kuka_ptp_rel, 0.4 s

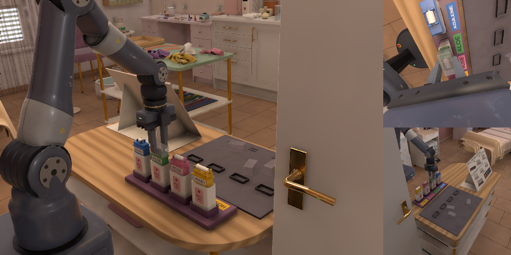R joints -6 28 100 0 52 -78, 451 45 161, 0 0 -100, 99 -10 0, 29. Torso joints 543. Base. Camera -258 -742 647, 68 63 -38, 66 -75 -5

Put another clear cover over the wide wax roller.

PTP_REL {A1 0.00, A2 -0.10, A3 0.04, A4 0.01, A5 0.04, A6 -0.02}
GRIP(44.9)
